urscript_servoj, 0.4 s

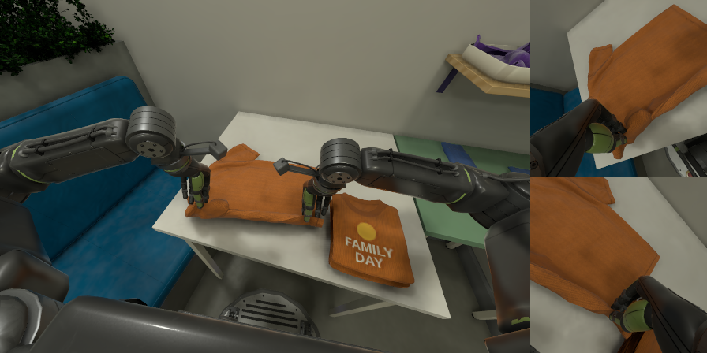R joints 80 33 -81 123 73 -96 86, 354 -67 54, -42 -1 -91, 91 3 -42, 0, tips 16 39 125, 21 54 126, 6 51 127, -12 47 122, -28 49 109. L joints 82 63 -72 135 83 -97 72, 325 214 100, -42 -2 -91, -91 -4 42, 0, tips 14 -41 125, 21 -53 126, 3 -50 127, -13 -47 122, -28 -49 109. Torso joints 306. Base. Head 9 49. Camera 99 13 492, 65 10 -75, 15 -99 0
servoj([1.4016, 0.5742, -1.4178, 2.1395, 1.2693, -1.6749, 1.4941]) # right
rq_move(255) # right
set_thumb([0.016, 0.039, 0.125]) # right
set_index([0.021, 0.054, 0.126]) # right
set_middle([0.006, 0.051, 0.127]) # right
set_ring([-0.012, 0.047, 0.122]) # right
set_little([-0.028, 0.049, 0.109]) # right
servoj([1.4276, 1.1028, -1.2489, 2.3483, 1.4556, -1.6924, 1.2549]) # left
rq_move(255) # left
set_thumb([0.014, -0.041, 0.125]) # left
set_index([0.021, -0.053, 0.126]) # left
set_middle([0.003, -0.050, 0.127]) # left
set_ring([-0.013, -0.047, 0.122]) # left
set_little([-0.028, -0.049, 0.109]) # left
set_torso([0.306])
set_base([0.000, 0.000, 0.0000])
set_head([0.1488, 0.8508])

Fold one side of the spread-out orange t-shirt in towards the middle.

servoj([1.3969, 0.5776, -1.4150, 2.1123, 1.2795, -1.6694, 1.4785]) # right
set_thumb([0.020, 0.078, 0.105]) # right
set_index([0.019, 0.032, 0.116]) # right
set_middle([0.005, 0.038, 0.119]) # right
servoj([1.4360, 1.0409, -1.2573, 2.2296, 1.4478, -1.6949, 1.1890]) # left
set_thumb([0.020, -0.080, 0.104]) # left
set_index([0.019, -0.030, 0.115]) # left
set_middle([0.005, -0.037, 0.120]) # left
set_base([0.000, 0.000, 0.0001])
set_head([0.1505, 0.8511])
